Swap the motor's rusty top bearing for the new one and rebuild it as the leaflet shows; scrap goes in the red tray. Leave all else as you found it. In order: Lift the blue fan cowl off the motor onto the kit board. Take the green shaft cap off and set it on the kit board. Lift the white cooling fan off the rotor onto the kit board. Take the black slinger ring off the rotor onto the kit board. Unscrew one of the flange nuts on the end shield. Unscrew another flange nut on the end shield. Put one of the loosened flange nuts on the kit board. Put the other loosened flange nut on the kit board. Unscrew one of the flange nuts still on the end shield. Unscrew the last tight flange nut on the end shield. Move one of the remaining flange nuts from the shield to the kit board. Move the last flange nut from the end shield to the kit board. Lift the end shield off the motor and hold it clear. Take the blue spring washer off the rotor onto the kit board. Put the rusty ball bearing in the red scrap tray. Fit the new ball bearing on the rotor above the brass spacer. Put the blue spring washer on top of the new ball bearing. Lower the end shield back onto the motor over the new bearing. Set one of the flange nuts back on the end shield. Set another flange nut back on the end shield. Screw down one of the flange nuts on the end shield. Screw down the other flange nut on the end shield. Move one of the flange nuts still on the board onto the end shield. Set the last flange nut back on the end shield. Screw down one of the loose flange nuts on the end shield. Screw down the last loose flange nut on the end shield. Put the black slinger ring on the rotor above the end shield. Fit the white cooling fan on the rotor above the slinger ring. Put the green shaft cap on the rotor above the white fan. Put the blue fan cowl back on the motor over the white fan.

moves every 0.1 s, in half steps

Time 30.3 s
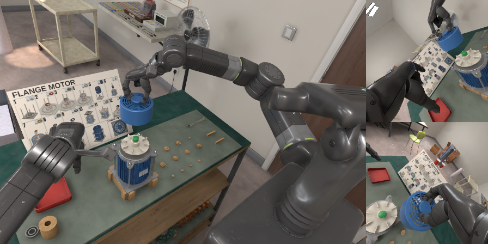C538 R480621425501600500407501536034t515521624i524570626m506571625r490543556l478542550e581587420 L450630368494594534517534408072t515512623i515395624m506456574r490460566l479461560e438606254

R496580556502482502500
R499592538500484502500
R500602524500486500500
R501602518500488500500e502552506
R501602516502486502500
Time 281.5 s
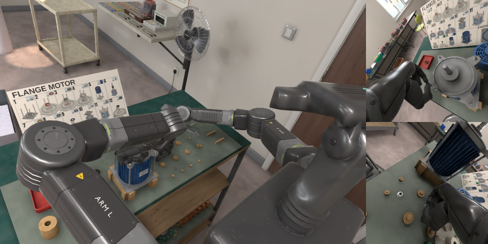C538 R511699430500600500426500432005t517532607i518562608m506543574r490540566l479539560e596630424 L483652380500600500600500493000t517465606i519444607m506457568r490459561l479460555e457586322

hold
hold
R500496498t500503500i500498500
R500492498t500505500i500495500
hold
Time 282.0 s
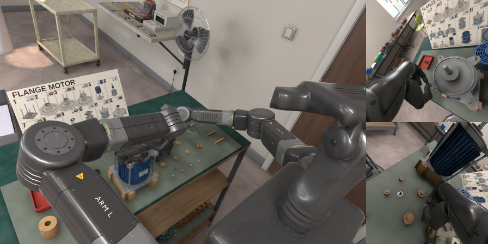C538 R511699430500600500426500432001t518535607i518559608m506543574r490540566l479539560e596630424 L483652380500600500600500493000t517465606i519444607m506457568r490459561l479460555e457586322

Ri501495500
Rt500498499i500499499
Rt500499498i500498498m500500498r500500498l500500498
Ri500498498m500500497r500500497
R500496498t500501499i500498499m500500497l501500497
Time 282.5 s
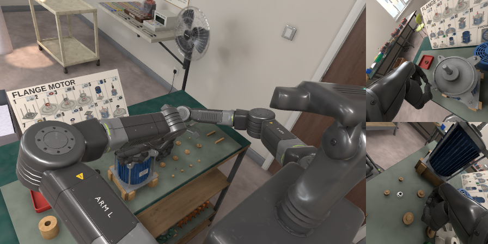C538 R511699430500600500426500433001t517534605i519557607m506543572r490540564l478539558e596630424 L483652380500600500600500493000t517465606i519444607m506457568r490459561l479460555e457586322

R500488498m500500497r500500497
R500478498m500500497r500501498l501501498
R500470498t500502500r500501498
R500468496i500498500l500501499
R500476496l500500499e502484504
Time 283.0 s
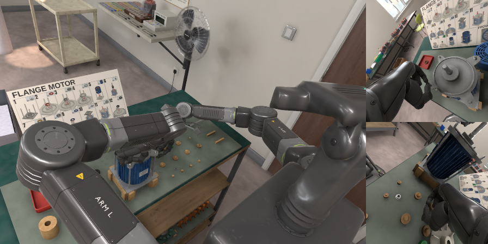C538 R511693429500600500426500432000t517535606i519556607m507543569r490541561l479540556e597628425 L483652380500600500600500493000t517465606i519444607m506457568r490459561l479460555e457586322

hold
Rt500502499
Ri500498499
hold
R498494496
R496484496500496500500
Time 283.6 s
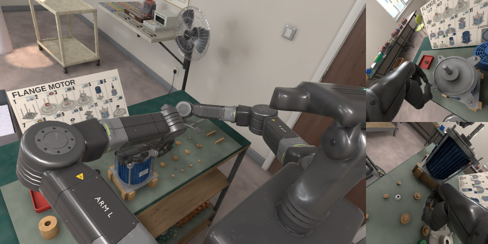C538 R511693430500600500426500433000t517535606i519556608m507543569r490541561l479540555e597626425 L483652380500600500600500493000t517465606i519444607m506457568r490459561l479460555e457586322

R494472496500492500500
R494462494500490500500
R492452493500486500500
R491442491500482500500
R487432491500480500500
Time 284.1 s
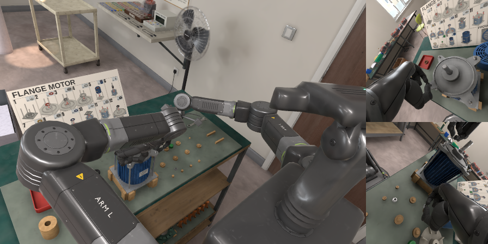C538 R509683429500600500434500425000t517535606i519556608m507543569r490541561l479540555e594622425 L483652380500600500600500493000t517465606i519444607m506457568r490459561l479460555e457586322

R487426489500478500500e470462502
R485420489500476500500
R483420489500478500500
R479422486500478500500 Lt501498500
R475424482500476498500
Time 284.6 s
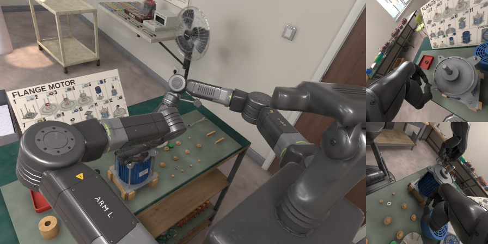C538 R505664426499600500450500414000t517535606i519556608m507543569r490541561l479540555e587614425 L483652380500600500600500493000t517465606i519444607m506457568r490459561l479460555e457586322

R468426477500474498500
R460434475500474500500
R454448470500474500500
R448462468500474500500e418476465
R448480468500476500500e419480462
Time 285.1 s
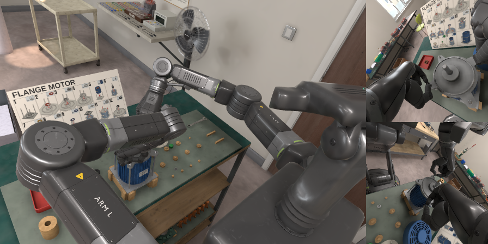C538 R494649420500600499471499404000t517535606i519556608m507543569r490541561l479540555e569607420 L483652380500600500600500493000t518465607i519444607m506457568r490459561l479460555e457586322

R454502470502480500500
R466518475502484500500
R475518482500488500500
R487512491500492500500
hold
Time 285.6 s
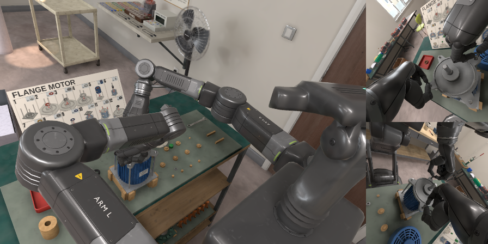C538 R486652415500600499485499401000t517535606i519556608m507543569r490541561l479540555e556607412 L483652380500600500600500493000t518465607i519444607m506457568r490459561l479460555e457586322

hold
R502498498
hold
hold
R502500496 L500502498e502496500
R502502496 L500504498e504490500
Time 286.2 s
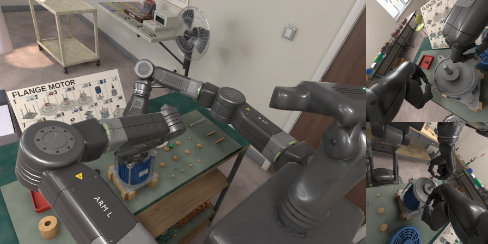C538 R485652415500600500485500401000t517535606i519556608m507543569r490541561l479540555e556607412 L483652380500600500600500493000t518465607i519444607m506457568r490459561l479460555e457586322

R502504498 L502504498e506486500
R502502498 L502502498e506486500
R502502498 Le504492500
R502500498 L500500498
hold
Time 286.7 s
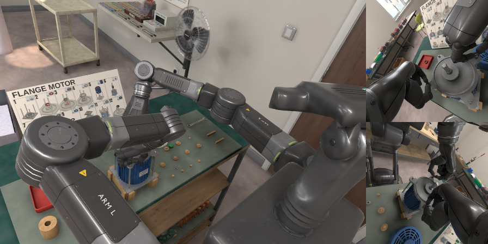C538 R486653415500600500485500401000t517535606i519556608m507543569r490541561l479540555e556608412 L483653380500600500600500493000t518465607i519444607m506457568r490459561l479460555e458583322

hold
hold
L502500498
R500500498
hold
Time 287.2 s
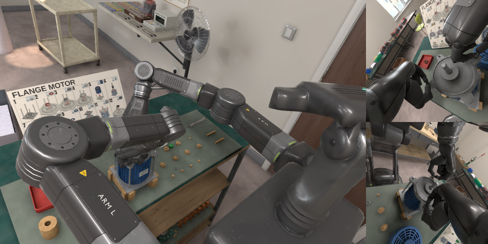C538 R485653415500600500485500401000t517535606i519556608m507543569r490541561l479540555e556608412 L483654380500600500600500493000t518465607i519444607m506457568r490459561l479460555e458583322

R502500496 L500500498
hold
R502498498
Lt499497498
hold
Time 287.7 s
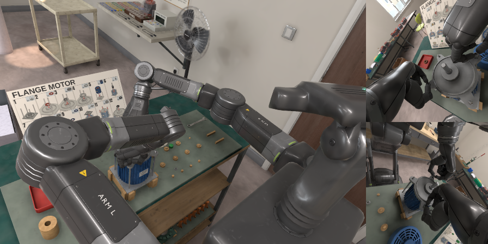C538 R486654415500600500485500401000t517535606i519556608m507543569r490541561l479540555e556608412 L483654380500600500600500493000t517465607i519444607m506457568r490459561l479460555e458584322

hold
R502500498t500501500i500499499 L502500498t500499500i500501500
R502502498t500501500i500499500 L502502498t501500500i500501500
R502502498t500499500i500501500 Lt501501501i500499500
R502502496t500498500i500502500 L500502498t501502500i500498500
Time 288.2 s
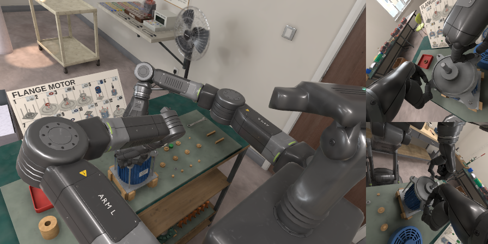C538 R486654415500600500485500401000t517535606i519556608m507543569r490541561l479540555e556608412 L483654380500600500600500493000t518465607i519444608m506457568r490459561l479460555e458584322

R500504496t500497500i500504500 L500504496t500503500i500497500
R500504498i499505500m500500502r500500502l500500502 L500504496i499495500m500500502r500500502l500500502
R500502498l500499502 L502502496t500501500m500501503r500501503l500501502
Rm500500504l500499503 Lm500501503l500501503
Rm500500502r500500502 Lm500500502r500500502l500500502
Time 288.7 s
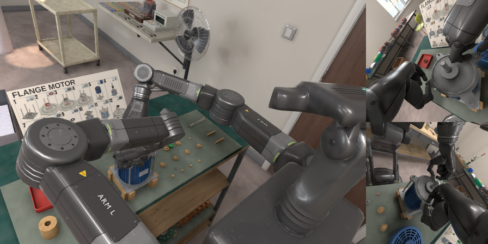C538 R485655415500600500485500401005t517532606i518562608m507543572r490541563l479539558e556609412 L483656380500600500600500493005t518468607i518438608m506458571r490460564l479461558e458584323

Rm500500502l500500502 Lm500500502r500500502l500500502
Rm500500502r500500502
Rt500505500i501495500r500499502 Lt500495500i501505500m500499502
Lm500499502
Ri500495500
Rt500498500i500495500 Lt500502499i500505500
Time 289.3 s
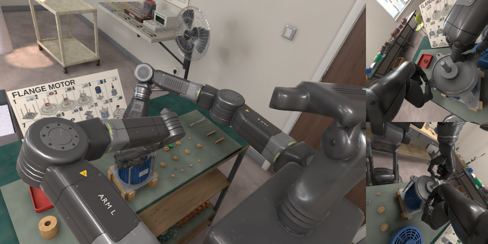C538 R486655416500600500485500401000t517535607i518557608m507543574r491540566l478539559e556609412 L483655380500600500600500493001t517465607i519442608m506457574r490460566l479461560e458584323

Ri500499500 Lt500500498i500503498
Rt501502498i501497498m500500499r500500499 Lt501495496i501506496m500500497r500500498l500500498
Rm500500498r500501498l501500498 Lt501490495i502509494r500500497l501500497
Rt501504498i501496498m500500497r500500497 Lt501489495m500500497
R502498498500524500500 L500498500500522500500t501488495i502511494m500500497r500500497l501499497
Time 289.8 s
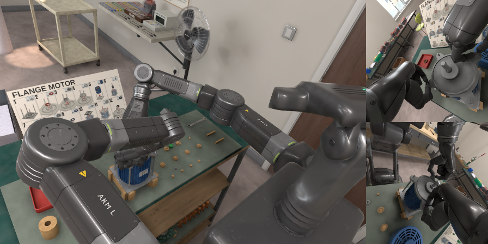C538 R485655415500600500484500401000t518534606i519555607m507543572r491540564l479539557e556609412 L483655380500600500600500492001t518466606i519443608m506457571r491460563l479461557e458584323

R502500500502564500500t500503499m500500498r499500498l500501498e577504546 L498498500500562498500m500500497r500500497
R504500502500596500500t500504499m500500498 L498498500500594500500i502509495m500500497l500500498
R504500502500606500500i500496498r500501498e611488549 L498498502502606500500m500500497r499500497l500500498e448498416
R502500502500608502500e601464536 L500500502502608500500
R504500500500600502500t501505498i501494497m500501498r500501498l500500499 L500500502502600500500m500500497r500499497l500499498
